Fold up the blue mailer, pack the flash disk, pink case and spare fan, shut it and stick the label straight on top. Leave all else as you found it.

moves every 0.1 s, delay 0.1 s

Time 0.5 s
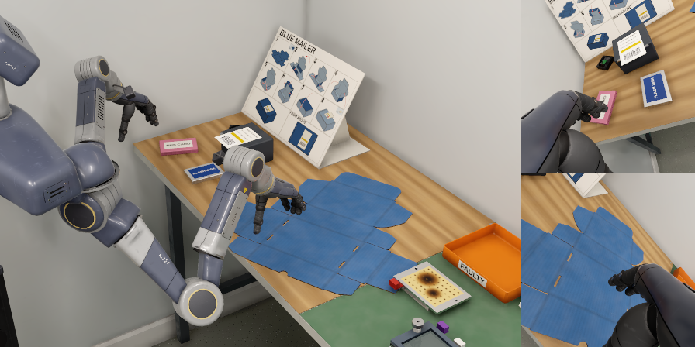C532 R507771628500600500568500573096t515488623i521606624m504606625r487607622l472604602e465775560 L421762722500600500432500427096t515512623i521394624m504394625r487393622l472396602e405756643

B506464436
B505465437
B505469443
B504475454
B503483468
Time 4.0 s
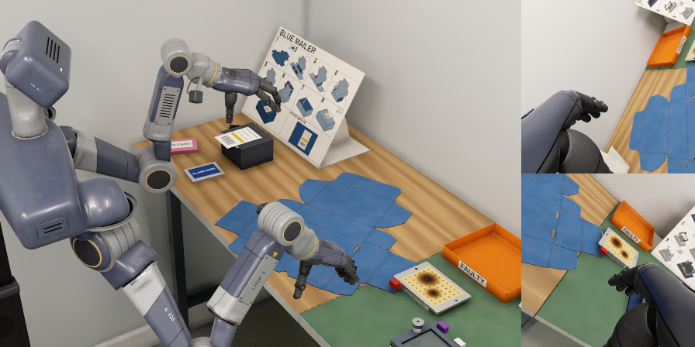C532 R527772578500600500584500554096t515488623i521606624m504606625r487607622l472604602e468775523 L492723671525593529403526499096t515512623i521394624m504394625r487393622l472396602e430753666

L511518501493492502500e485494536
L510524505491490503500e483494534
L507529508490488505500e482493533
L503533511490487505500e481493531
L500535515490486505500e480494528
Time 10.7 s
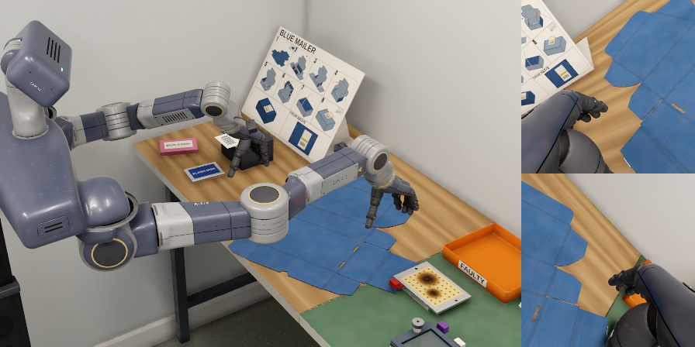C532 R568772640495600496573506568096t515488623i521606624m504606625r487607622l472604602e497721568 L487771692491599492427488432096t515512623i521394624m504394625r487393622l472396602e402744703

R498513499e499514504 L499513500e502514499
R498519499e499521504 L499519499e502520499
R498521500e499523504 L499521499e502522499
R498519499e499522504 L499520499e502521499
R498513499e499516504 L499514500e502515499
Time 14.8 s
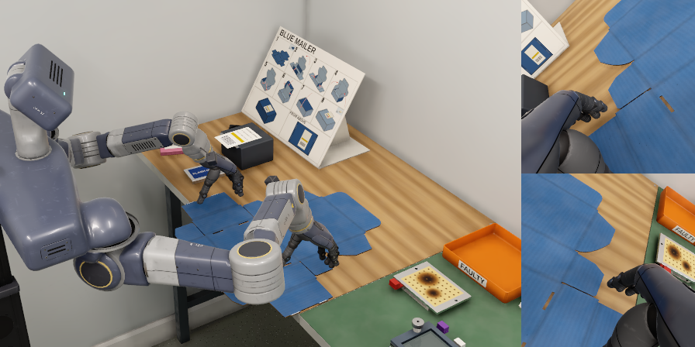C532 R521788618475597505589521541096t515488623i521602625m504606625r487607622l472604602e494724528 L469795693490599493415488448096t515512623i521394624m504394625r487393622l472396602e381767706

R515495503512520520500e502518501 L501499472499505497500
R514495503512519520500e501518500 L500499473499505497500
R514495503512519519500e502518501 L500499473499505497500
R514495502511519519500e501515502 L501500473499505498500
R514495503512519519500 L501500472499505498500
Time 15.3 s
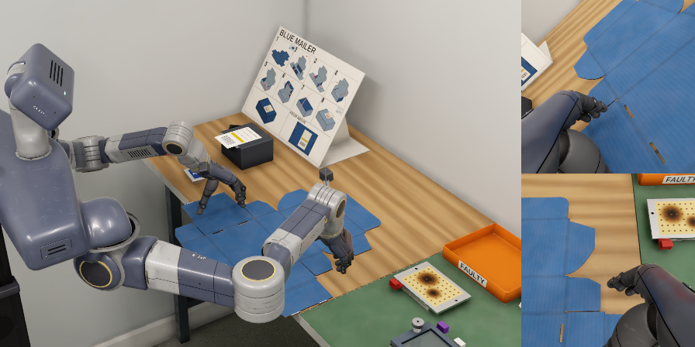C532 R530784622448574543584552514096t515488623i521602625m504607625r487607622l472604602e494735527 L470794677495600492410492458096t515512623i521394624m504394625r487393622l472396602e384770704

R514496503512519519500 L500499473498505497500
R513495503511519519500 L500499473498505497500
R512495503511519519500 L500499473499505497500
R511496504512519519500 L500499473499505498500e510500496
R511496504512520519500 L501500473499505498500e510500497
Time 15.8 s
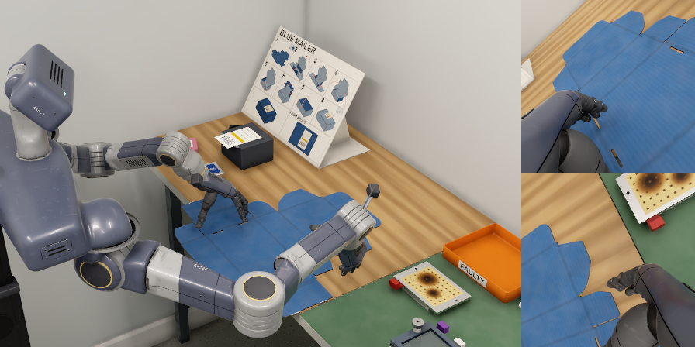C532 R538780625448540576562579501096t515488623i521602625m504607625r487607622l472604602e494744527 L471794662499600490406496467096t515512623i521394624m504394625r487393622l472396602e388772702

R511496504511520519500 L501500473499505497500e510502495
R511495504511519519500 L500499473499505497500e510503494
R509495504511518517500 L500499475499504497500e510503494
R505497503507511511500 L500500485
L499499495499501500500
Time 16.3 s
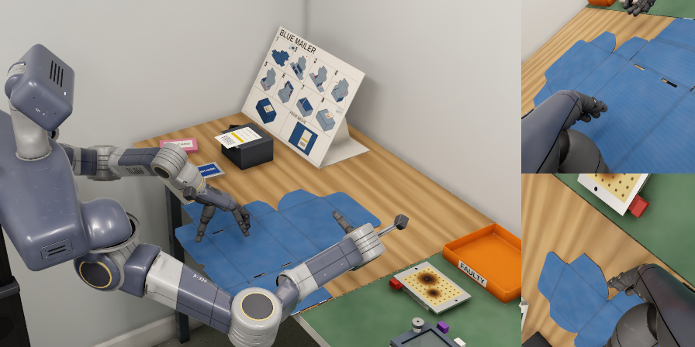C532 R545777628471507595532595503096t515488623i521602625m504607625r487607622l472604602e492752525 L472794648503599489403500475096t515512623i521394624m504394625r487393622l472396602e394773699

hold
hold
hold
hold
L499500500
hold
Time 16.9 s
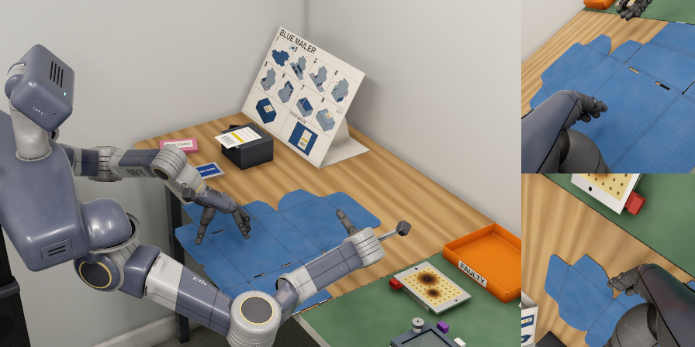C532 R545777628472506596530595503096t515488623i521602625m504607625r487607622l472604602e492752526 L472794647502599488403499476096t515512623i521394624m504394625r487393622l472396602e394773699

R499499501
hold
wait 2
R507510508t500508501i500494500m500491500r500492500l500494503 L500513496501500498500
R516521516t500512501i500490500m500488500r500488500l500491505 L501525493502500496500
R519526520t500513501i500490500m500488500r500488500e508505536 L500521495505500492500
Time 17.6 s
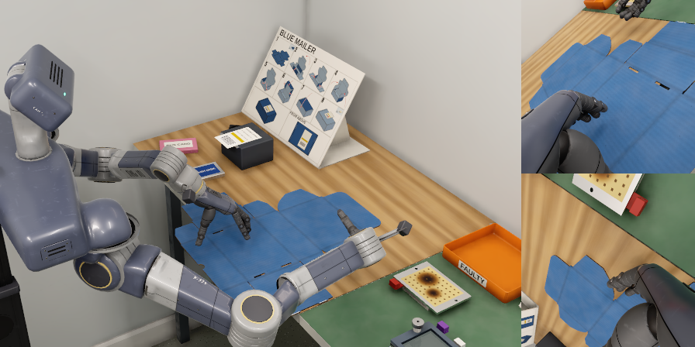C532 R547779629472506596530595503096t515490624i521601626m504604625r488605622l472603603e492752528 L472796647503599489403501476096t515512623i521394624m504394625r487393622l472396602e393775698

R519523518t500513500i500491499m500488500r500488500l501494503 L498512498507500489500
R510513510t500513500i500490500m500488500r500488500l501491503 L496507498507500488500
R501503503t500512500i500489500m500488500r500488500l501490502 L496506497508500487500e484510498
R499499499t500503500i500498500m500499500r500494500l500492501 L496505497508500487500
R498499501t501513499i500493500m500497500r500495500l499495499 L497505498508500488500
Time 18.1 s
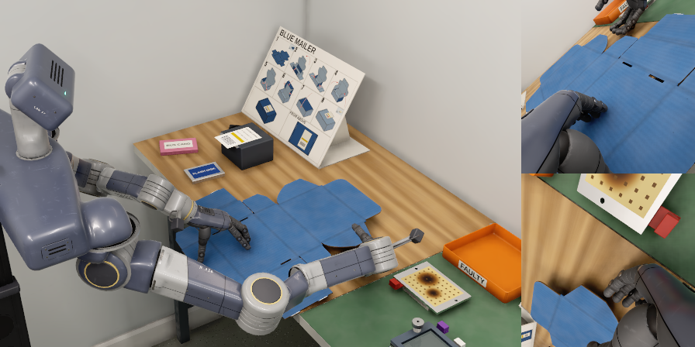C532 R554788637471506596530595503054t515512624i521581626m504582625r488582622l474584611e495754541 L472804645525597502406525477096t515513623i521394624m504394625r487393622l472396602e383783695

R493500510t500503500i500496500m500495500r500497500l499501498 L498503500505500492500
R487500520m500495500l499499498
R484499524t500506499i500495499
R484499523t500499500i500500499m500499500 L499500500t500499500
R484499523i500501500e501498507
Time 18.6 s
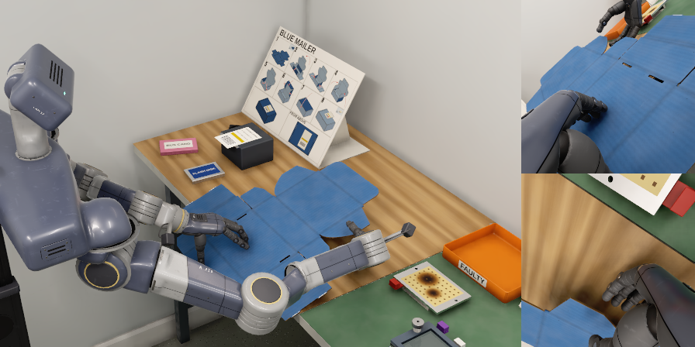C532 R549788645471506596530595503042t515520624i521575625m504579626r488579622l472581609e495755544 L472805645534594508409535479096t515513623i521394624m504394625r487393622l472396602e380785694

R485499522
R490498513
R496499504
hold
R499499499 Lt499498501
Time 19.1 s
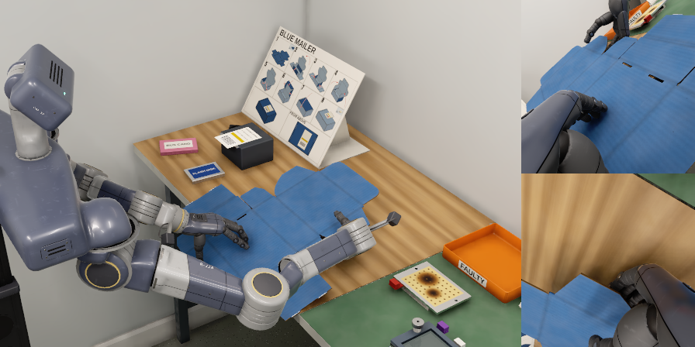C532 R544789652472506596530595503046t515516624i521577625m504578626r488579622l472580609e495755546 L472805645534594508408535479096t515513623i521394624m504394625r487393622l472396602e380785694

hold
hold
Rt500504500i500496500m500495500r500496500l500496500
Rt500505500i500495500r500495500l500495500
Ri500495500m500495500r500495500l500495500
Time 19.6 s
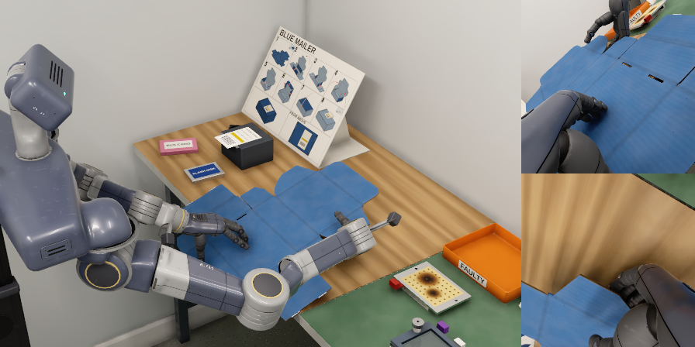C532 R544788652472506596530595503042t515518624i521575625m504575626r488576622l472578609e495755546 L472805645534594508409535479096t515512623i521394624m504394625r487393622l472396602e380785694

Rt500504500i500495500m500495500r500495500l500495500
Rt500504500i500495500m500495500r500495500l500495500
Ri500495500m500494500r500495500l500495500
Rt500504500i500495500m500494500r500495500l500495500
Rt499504500i500495500m500494500r500495500l500495500 Lt499499500
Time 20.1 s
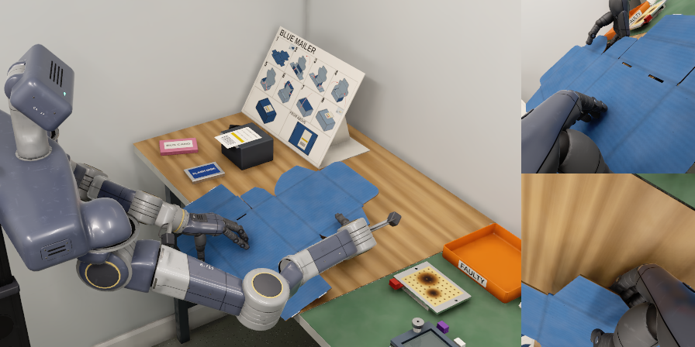C532 R544788652472506596530595503028t516524624i521567625m504567626r488568622l472570609e495755546 L472805645534594508409535479096t515512623i521394624m504394625r487393622l472396602e380785694

Rt499504500i500495500m500494500r500495500l500495500
Rt500504500i500495500m500494500r500495500l501495500
Rt500505500i500495500m500494500r500495500l501495500
Rt500505500i500495500m500494500r500495500l500495500
Rt500505500i500495500m500494500r500494500l500495500
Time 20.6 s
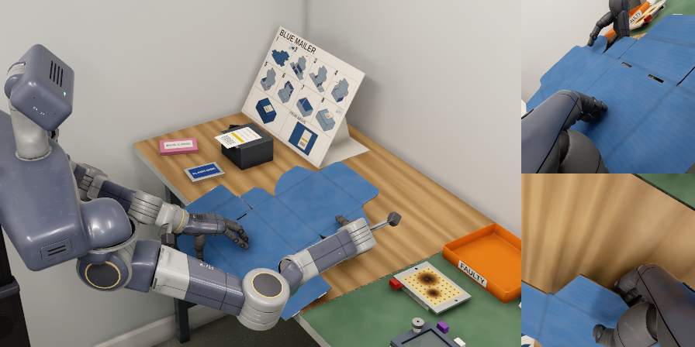C532 R544788652472506596530595503011t515531624i521559626m504556626r488560622l473561609e495755546 L472805645534594508409535479096t515512623i521394624m504394625r487393622l472396602e380785694

Rt500505500i500494500m500494500r500494500l500495500 Lt500498500
Rt500505500i500494500m500496499r500494500l500495500 Lt500499500
Rt500505500i500495500r500495500l500495500 Lt500501500
hold
Rt501506498i499496498m500497499r500494500l500494500
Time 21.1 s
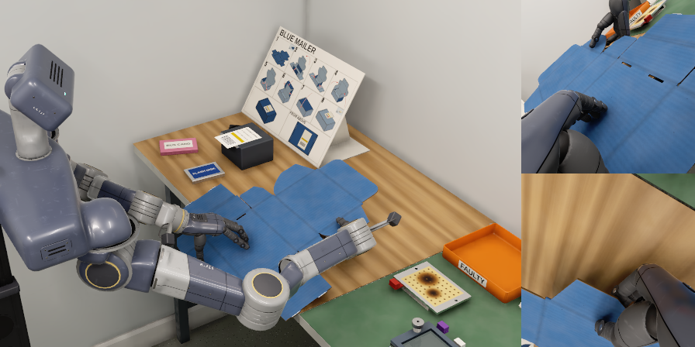C532 R544788652472506596530595503001t515536625i521552626m504552626r488552622l472554609e495755546 L472805645534594508409535479096t515512623i521394624m504394625r487393622l472396602e380785694

Rt501512495i499493497m500495498r500497499
Rt502518493i499491496m500494497r501496498
R499499500501500499500r501496498l501498499 L499499500499500501500
R498499499503500496500r500497499 L500498500497500505500
R497500498506499494500i499491496m501495498r500498499 L501496501494500510500
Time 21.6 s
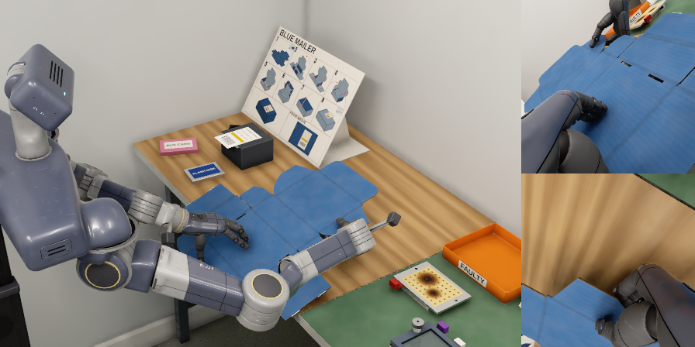C532 R544788652471505596532595504000t515538624i521551625m504550625r488549622l472549609e495755545 L472805645533594506408533479096t515512623i521394624m504393625r487393622l472396602e380785694

R496501498508498493500r500498499l501500500 L501495501492500512500
R496501498509498492500 L501496501492500513500
R495501499508498491500 L502498501492500513500
R494499499508497491500 L502500502492500513500e516488504
R490491497510494487500 L502502502492500514500m500498501
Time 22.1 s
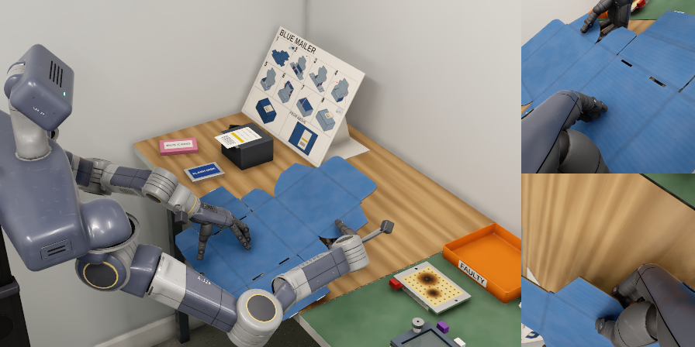C532 R544788651469496595546587519000t516538624i520552625m504550625r487549622l473549609e492763541 L473802645512599493403510476096t515512623i521394624m504395625r487393622l472396602e388781695

R486483494511490481500e491515491 L502504502492500514500
R482479492510489478500t500516494r501497499e491512490 L500506501495500510500
R480479491509490477500e491512489 Lm500496501
R478481490507491476500i500491497r501494497l501498499 L498508500498500504500
R477483489506493475500 Lm500496502
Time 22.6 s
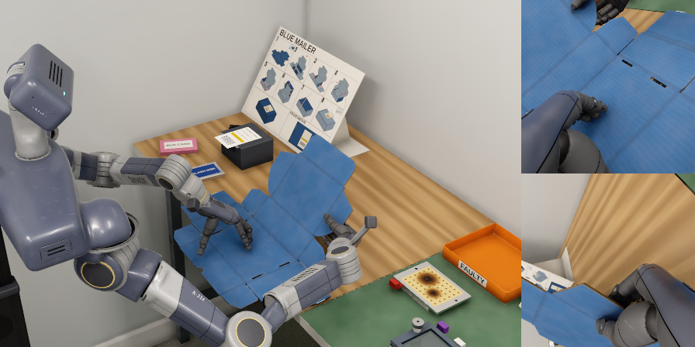C532 R535778646451495587571555543000t515538624i521551625m504551626r487551623l472551610e485773534 L473801645500599486403497476096t515512623i521394624m504395625r487393622l472396602e393777697

R476484488505494474500 Lm500496502
R475487487505495474500 Lm500495501
R474490487507497475500
R473493486509498476500e474524490
R472496485510498476500 Lm500495500
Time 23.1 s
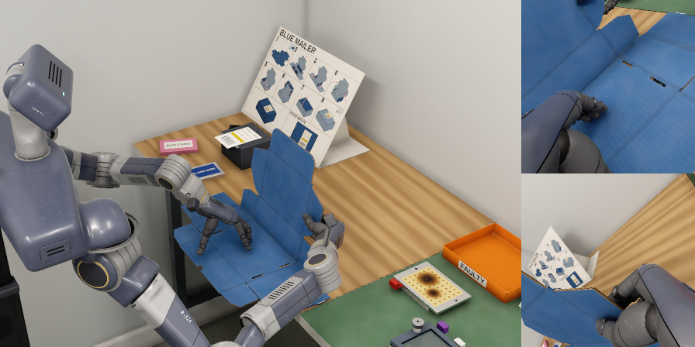C532 R522773638447509584585510552000t515538624i521550625m504551626r486551623l472550609e473784526 L473800645500599486403496475096t515512623i521394624m504395626r487393622l472396602e393777697

R472499485512499477500
R473503484514499478500 Lm500494500
R473506484514499477500
R474510485513500477500i499493497r502493497l502499500
R475512485513500478500e465518514
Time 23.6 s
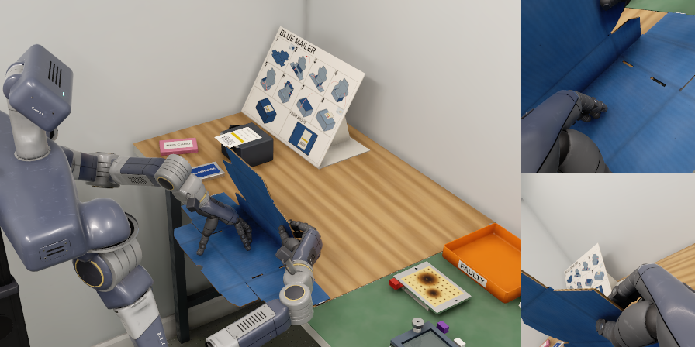C532 R508775629451510587578460548000t515538624i521550625m504551626r486551623l472550609e450802532 L473801645500599485403496476096t515512623i521394624m504394626r487393622l472396602e393777697

R476516486513499477500e472513513
R480517488513499479500e479509513 Lm500494500
R488511493508500487500e489504508
R496504498l499499499 Lm499494500
hold
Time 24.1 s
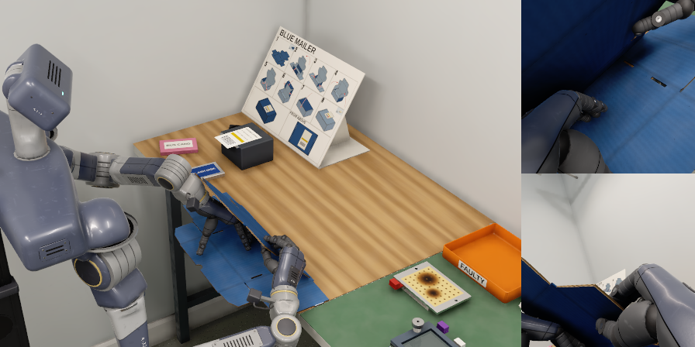C532 R499781624454507588562431538000t515538624i521552626m504551626r487549622l474549609e440806537 L473801645500599485403496476096t515512623i521394624m505392625r487393622l472396602e393777697

Lm499496500
Lm499498500
R501499501498500502500t500512496i499493498m500495498r501495498
R509492505491503513500t500504499i500498499m500498499r500498499 Lm499499500
R518483510484507525500t500499500i500501500m500501500r500501500l500501500 Lm499500501
R527481514482506530500t500499500i500503500m500503500r500502500l500502500
